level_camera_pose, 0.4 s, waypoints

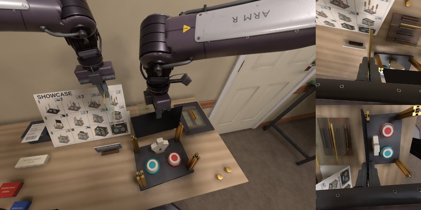R 1 347 287, 0 100 0, 29 0 -96, 2. L -206 304 353, 0 100 -1, 96 0 29, 2. Base. Head 3 46. Camera 641, 0 72 70, 100 0 0
R500587322500600500529500404002 L449576338500600499596500529002 B500500500 E500500

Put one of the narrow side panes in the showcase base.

R500604322500600500529500404000 L449576338500600499596500529000 E501500
